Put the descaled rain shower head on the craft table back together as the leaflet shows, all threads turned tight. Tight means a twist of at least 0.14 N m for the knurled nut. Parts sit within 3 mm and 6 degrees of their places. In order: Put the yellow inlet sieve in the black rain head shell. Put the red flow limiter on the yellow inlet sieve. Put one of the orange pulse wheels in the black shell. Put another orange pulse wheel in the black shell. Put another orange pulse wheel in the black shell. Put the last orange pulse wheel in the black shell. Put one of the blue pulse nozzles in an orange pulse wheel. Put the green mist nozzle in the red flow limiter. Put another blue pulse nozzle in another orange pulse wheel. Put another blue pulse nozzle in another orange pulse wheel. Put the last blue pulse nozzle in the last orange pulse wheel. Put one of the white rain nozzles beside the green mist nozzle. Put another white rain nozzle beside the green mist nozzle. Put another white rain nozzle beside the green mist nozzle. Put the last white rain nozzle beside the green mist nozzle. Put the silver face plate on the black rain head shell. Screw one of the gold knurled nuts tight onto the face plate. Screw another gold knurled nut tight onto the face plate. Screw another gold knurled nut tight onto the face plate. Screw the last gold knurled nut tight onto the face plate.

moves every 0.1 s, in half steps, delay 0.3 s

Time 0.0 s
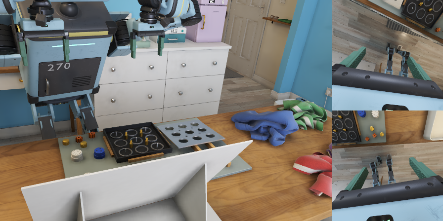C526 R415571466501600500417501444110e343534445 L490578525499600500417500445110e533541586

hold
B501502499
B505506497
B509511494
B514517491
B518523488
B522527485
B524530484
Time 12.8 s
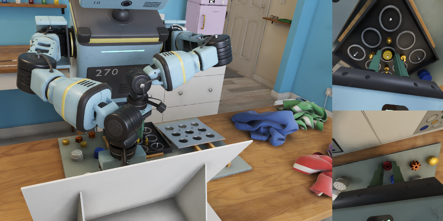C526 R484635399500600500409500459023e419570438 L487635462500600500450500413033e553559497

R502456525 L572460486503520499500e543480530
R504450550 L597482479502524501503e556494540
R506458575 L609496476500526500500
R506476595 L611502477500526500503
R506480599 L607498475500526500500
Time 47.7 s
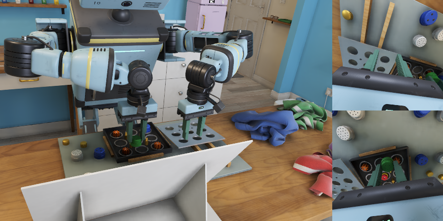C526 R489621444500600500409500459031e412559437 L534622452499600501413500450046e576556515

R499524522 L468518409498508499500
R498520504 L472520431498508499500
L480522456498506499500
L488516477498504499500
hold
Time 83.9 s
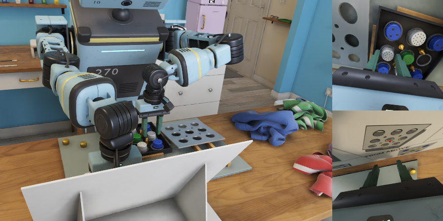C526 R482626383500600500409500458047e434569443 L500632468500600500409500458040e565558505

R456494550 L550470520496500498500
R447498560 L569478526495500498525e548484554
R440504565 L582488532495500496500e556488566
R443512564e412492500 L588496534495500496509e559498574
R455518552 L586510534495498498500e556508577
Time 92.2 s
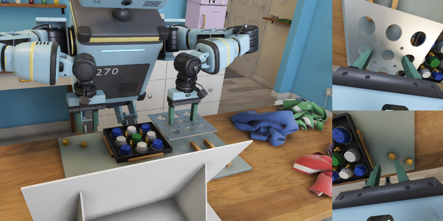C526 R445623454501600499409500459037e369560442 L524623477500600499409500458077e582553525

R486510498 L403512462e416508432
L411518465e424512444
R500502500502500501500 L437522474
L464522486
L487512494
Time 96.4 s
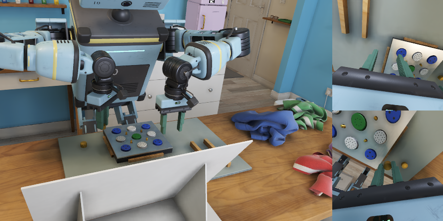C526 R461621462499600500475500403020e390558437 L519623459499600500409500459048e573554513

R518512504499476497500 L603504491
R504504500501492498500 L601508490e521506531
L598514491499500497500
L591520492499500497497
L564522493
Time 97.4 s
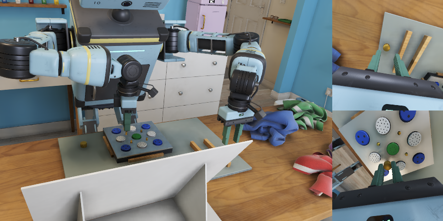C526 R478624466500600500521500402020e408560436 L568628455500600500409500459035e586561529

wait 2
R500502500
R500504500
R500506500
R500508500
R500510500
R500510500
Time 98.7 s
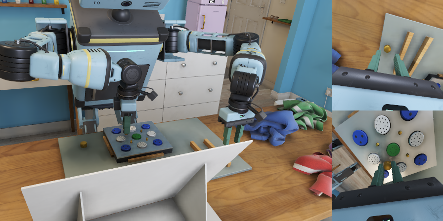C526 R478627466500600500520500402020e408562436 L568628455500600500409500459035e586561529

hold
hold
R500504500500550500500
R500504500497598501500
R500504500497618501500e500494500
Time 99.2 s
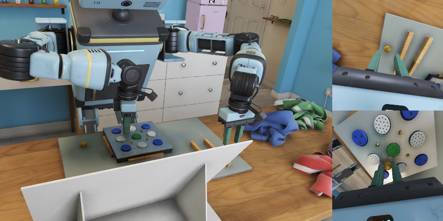C526 R478628466500600500520500402020e408561436 L568628455500600500409500459035e586561529

R500504500498620499500
R500504500500618500500
R500504500500620500500e498496499
R500504500498620499500
R502504501498620499500
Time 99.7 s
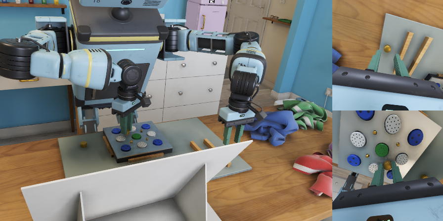C526 R478628466500600500444500417020e408561436 L568628455500600500409500459035e586560529

R502504501498618499500
R502502501500618500500e500492500
R502502501500620500500
R502502501498618499500
R502502501498620499500
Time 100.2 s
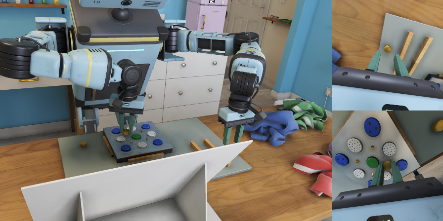C526 R478628466500600500401500513020e409560436 L568628455500600500409500459035e586560529

R502502501498620499500e502494501
R502502501498618499500
R503502499498618499500e504494502
R503502499498618499500
R503502499498620499500e502492501
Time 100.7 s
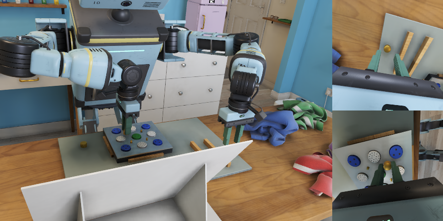C526 R478628466499600500468499595020e409559437 L568628455500600500409500459035e586561529

R503502499496620498500
R503502499496618498500
R503502499498620499500e504494502
R501502498498618499500
R501502498498618499500e502490501 Le501498498
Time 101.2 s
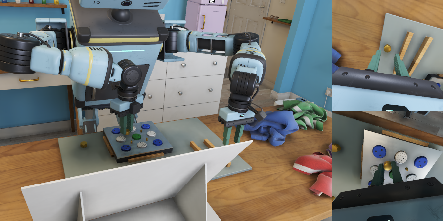C526 R478628466500600500570500571020e409557437 L568628455500600500409500459035e586561529

R501502498498618499500
R501502498498620499500
R501502498498604499510e505492502
R501502498500522500509
R501502498500434500500
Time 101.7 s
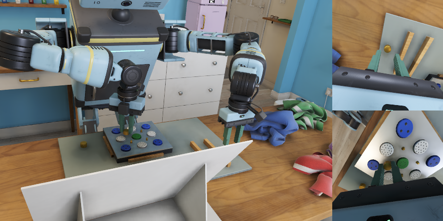C526 R478628466500600500595500469020e409555437 L568629455500600500409500459035e586560529

R500502500502394501500
R501500503502386501500
R501500503501386498500e498502499
R500500500501386498500
R500498500502386501500
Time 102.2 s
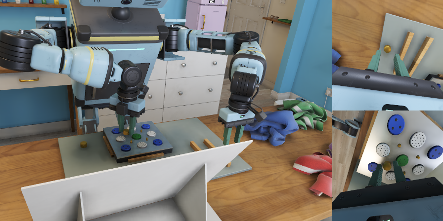C526 R478629466500600500592500461029e409556437 L568629455500600500409500459035e586560529

R500500500502386501500
R500500500500386500500e501502498
R500500500500386500500
R499500502502386501500
R500498500502386501500e496504498
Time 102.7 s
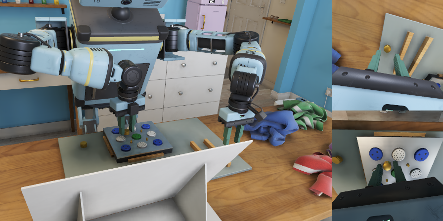C526 R478629466500600500572500570029e409558437 L568628455500600500409500459035e586560529

R498500499502386501500
R500500500502386501500
R500502500502388501500e496502498
R500500500501388498500
R500500500501386498500
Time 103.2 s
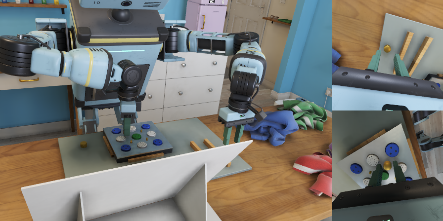C526 R478628466500600500473500596029e409559437 L568628455500600500409500459035e586560529

R498502499502386501500
R501500498502388501500e500498500
R500500500502386501500
R500500500500386500500
R500500500500386500500
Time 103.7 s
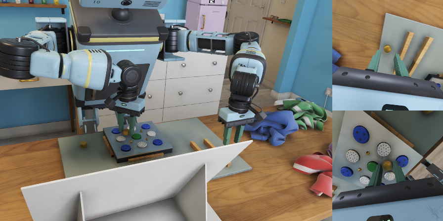C526 R478629466500600500403500523029e408561436 L568628455500600500409500459035e586560529

R500500500502386501500
R500500500502386501500e500498500
R500500500502386501500
R502500501500384500500
R500500500500388500500
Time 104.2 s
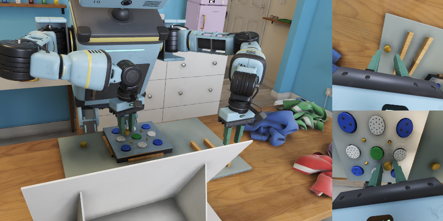C526 R478629466500600500433500426029e408562436 L568628455500600500409500459035e586560529

R500500500500420500500
R500500500500466500500
hold
hold
R500500500500548500481e502492501
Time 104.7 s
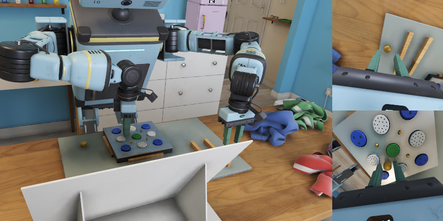C526 R478628466500600500523500403029e408562436 L568628455500600500409500459035e586560529

R500500500500596500500
R500498500500612500500
R500498500498614499500e504496502
R500498500498614499500
R500498500498614499500e504494502
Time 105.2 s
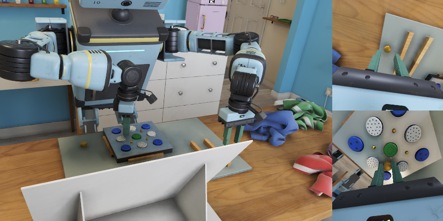C526 R478629466500600500503500400020e408562436 L568628455500600500409500459035e586560529

R500498500500614500500
R500498500500614500500e504494502
R500498500498614499500
R500498500497614501500
R502500501497614501500e502490501
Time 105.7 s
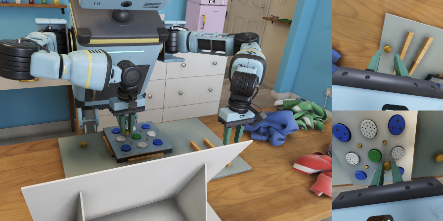C526 R478629466500600500409500458020e408561436 L568628455500600500409500459035e586561529

R502500501498614499500
R502500501498614499500
R502500501498616499500e500494500
R502500501498614499500
R502500501498612499500
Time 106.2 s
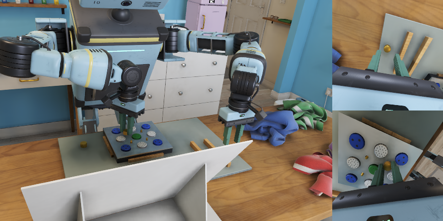C526 R478629466500600500419500559020e409559437 L568628455500600500409500459035e586560529

R502500501498604499500e502496501
R502500501498576499500
R502498501498550499500
R502498501498540499500
R502498501498538499500
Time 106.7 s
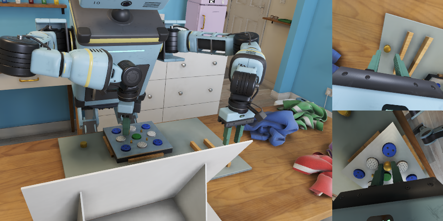C526 R478629466499600500511500599020e409559437 L568628455500600500409500459035e586560529

R502498501498538499500e500492500
R503498499498544499500
R503500499498570499500
R503500499498596499500e499492502
R503500499498610499500
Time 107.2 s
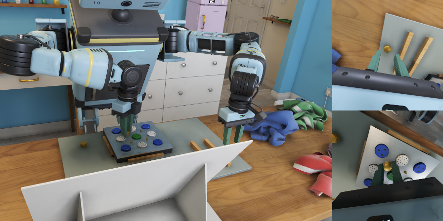C526 R478629466500600500547500588020e409558437 L568628455500600500409500459035e586560529

R503500499498614499500
R503500499498616499500e504492502
R503500499498614499500
R501500498498614499500e501488503
R501500498498614499510
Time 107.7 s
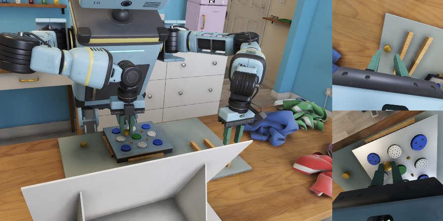C526 R478629466500600500598500518020e409557437 L568628455500600500409500459035e586560529

R501500498498554499509
R500500500500464500500
R500500500502404501500
R500500500500386500500e498502499
R500500500500386500500
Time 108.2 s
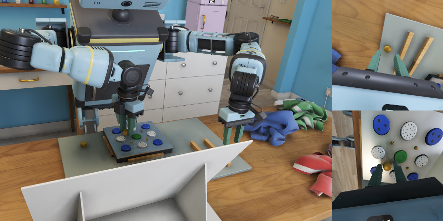C526 R478629466500600500574500433030e409555437 L568628455500600500409500459035e586560529

R500500500500386500500
R500500500502386501500
R500500500502384501500e500504500
R500500500500386500500
R500500500500386500500
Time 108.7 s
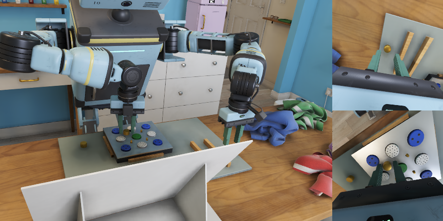C526 R478629466500600500597500526029e409556437 L568628455500600500409500459035e586560529

R499502502502386501500
R500500500502386501500e496502498
R500500500502386501500
R500500500502386501500
R500500500502386501500e496502498
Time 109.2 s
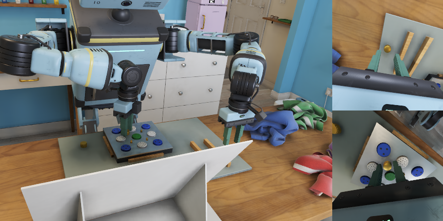C526 R478629466500600500523500597029e409559437 L568628455500600500409500459035e586560529

R498500499502386501500
R500500500501388498500
R500500500503386499500
R500500500502386501500e498498499
R500500500500386500500
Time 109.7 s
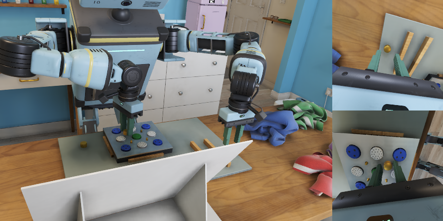C526 R478629466500600500426500568029e409559437 L568628455500600500409500459035e586560529

R500500500500386500500
R500500500502386501500
R500500500502384501500e498500499
R500500500502386501500
R500500500500386500500
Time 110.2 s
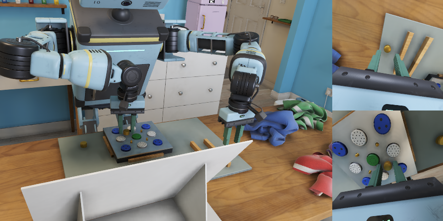C526 R478629466500600500405500469029e408561436 L568628455500600500409500459035e586560529

R500502500500386500500
R500500500502384501500e500498500
R500500500502404501500
R500500500500448500500
hold
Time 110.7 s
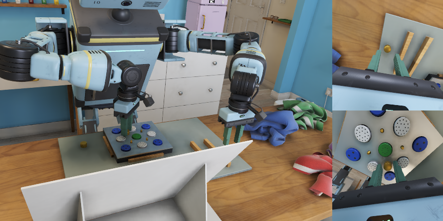C526 R478629466500600500483500401029e408562436 L568628455500600500409500459035e586560529

hold
hold
R500500500500548500481
R500500500500596500500
R500500500498614499500e502494501
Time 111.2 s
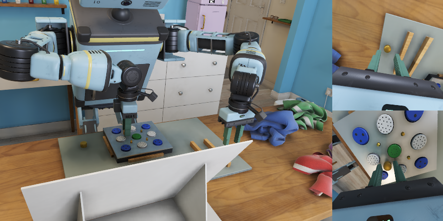C526 R478629466500600500527500404029e408562436 L568628455500600500409500459035e586560529

R500500500497614501500
R500500500499614502500
R500500500500614500500e502498501
R500500500498614499500
R500500500498612499500
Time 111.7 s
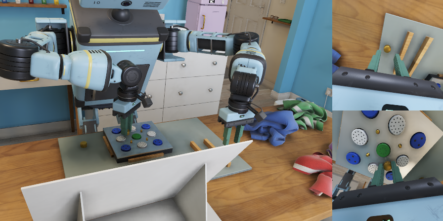C526 R478629466500600500452500412020e408561436 L568628455500600500409500459035e586560529

R500500500498614499500e504494502
R500500500498614499500
R502500501498614499500
R502500501498614499500e504494502
R502500501498612499500
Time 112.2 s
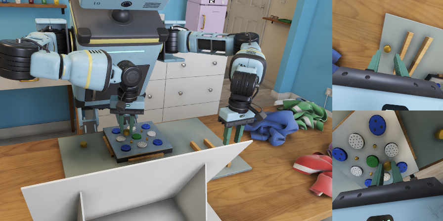C526 R478629466500600500401500489020e408561436 L568628455500600500409500459035e586561529

R502500501498614499500
R502500501498614499500e502492501
R502500501498616499500
R502500501498614499500
R502500501498614499500e500490500
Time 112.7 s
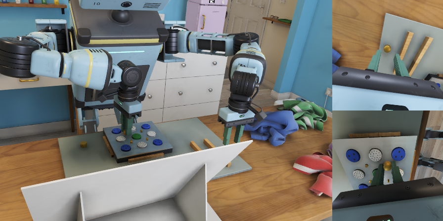C526 R478629466500600500451500587020e409560437 L568628455500600500409500459035e586561529

R502500501498612499500
R502500501498614499500
R502500501498614499500
R502500501498614499500e502494501
R503500499498614499500
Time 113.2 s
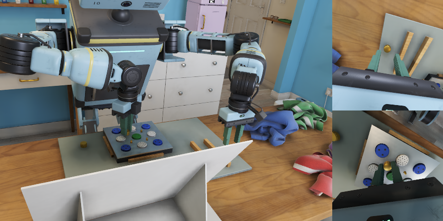C526 R478629466500600500545500590020e409557437 L568628455500600500409500459035e586560529

R503500499498614499500e502490501
R503500499498616499500
R501500498498616499500e501488503
R501500498498612499510
R501500498498548499509
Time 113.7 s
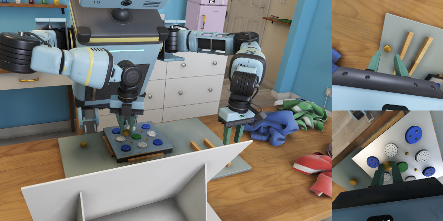C526 R478629466500600500600500494020e409556437 L568628455500600500409500459035e586560529

R500500500500456500500
R499502502502402501500
R500500500502390501500e496502498
R500500500502388501500
R500500500500388500500
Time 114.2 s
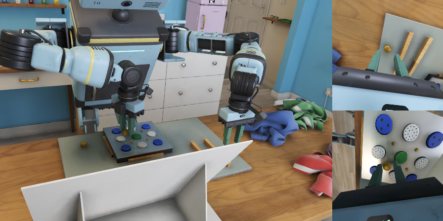C526 R478629466500600500584500446029e410555437 L568628455500600500409500459035e586560529

R500500500501388498500
R500502500502388501500e499504497
R500502500502388501500
R500500500502388501500
R499500502502388501500e496502498
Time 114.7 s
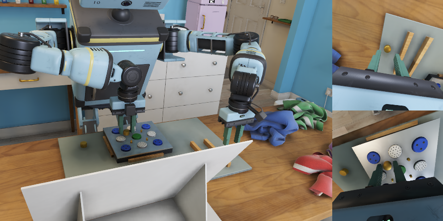C526 R478629466500600500593500536029e409557437 L568628455500600500409500459035e586560529

R499500502500388500500
R500500500501388498500
R500500500502386501500
R501500498502388501500e498500499
R500500500502388501500
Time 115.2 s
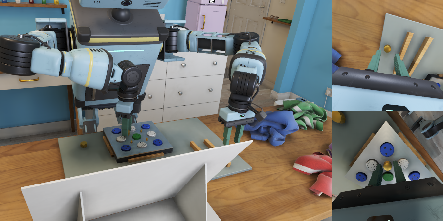C526 R478629466500600500505500600029e409558437 L568628455500600500409500459035e586560529

R500500500500390500500
R500500500500390500500
R500500500502422501500
R500500500502468501500
hold
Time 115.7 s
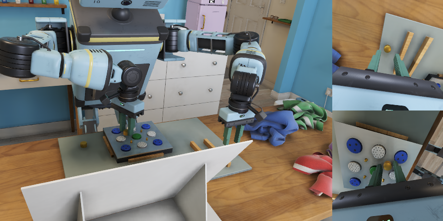C526 R478629466500600500422500562029e409560437 L568628455500600500409500459035e586560529

R500500500500500500500
R500500500500502500481
R500500500500532500500e502494501
R500500500498578499500
R500500500498606499500
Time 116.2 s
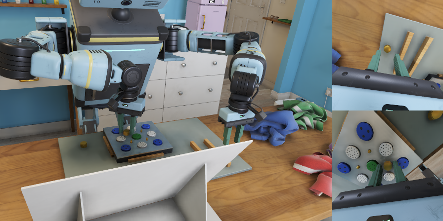C526 R478629466500600500402500521029e409561436 L568628455500600500409500459035e586560529

R500500500498610499500e502494501
R500500500498612499500
R500500500498612499500
R500500500498612499500e502490501
R500500500498612499500
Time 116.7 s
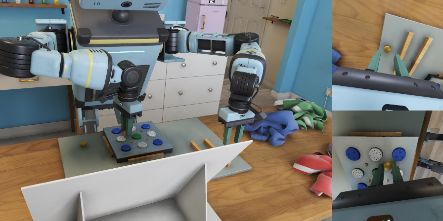C526 R478629466500600500439500579021e409560437 L568628455500600500409500459035e586561529

R500500500498610499500
R500500500498610499500
R500500500498612499500e504490502
R500500500500614500500
R500500500500612500500
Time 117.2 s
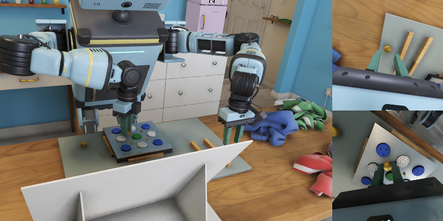C526 R478629466500600500546500589021e409558437 L568628455500600500409500459035e586561529

R500500500500612500500e504494502
R500500500497612501500
R500500500497612501500
R500500500500486500500 L500500500
hold
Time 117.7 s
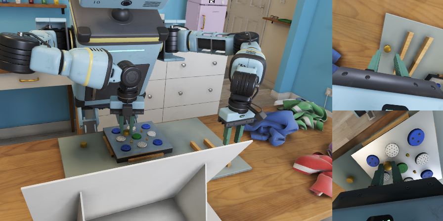C526 R478629466500600500600500504020e409557437 L568628455500600500409500459035e586560529

hold
hold
hold
R500500500500500500510
hold
